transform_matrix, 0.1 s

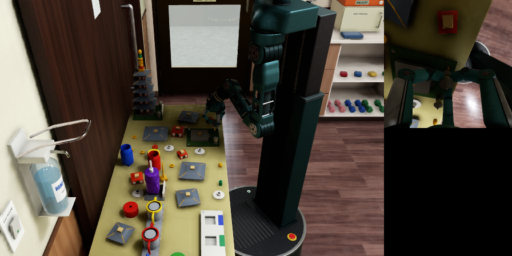R 129 -270 768, 0 0 -100, -71 70 0, 12, tips 0 -16 135, 11 6 135, -13 7 135. Base. Camera 951 1019 1808, -39 -72 -57, -88 48 -1
matrix: -0.700 -0.714 0.003 0.129 -0.714 0.700 0.000 -0.270 -0.002 -0.002 -1.000 0.768; gripper: 0.012; thumb: 0.000 -0.016 0.135; index: 0.011 0.006 0.135; middle: -0.013 0.007 0.135
base: 0.000 0.000 0.000

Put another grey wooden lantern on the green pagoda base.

matrix: -0.700 -0.714 -0.002 0.129 -0.714 0.700 0.003 -0.270 -0.001 0.004 -1.000 0.766; gripper: 0.000; thumb: 0.000 -0.009 0.131; index: 0.003 0.001 0.128; middle: -0.001 0.002 0.127
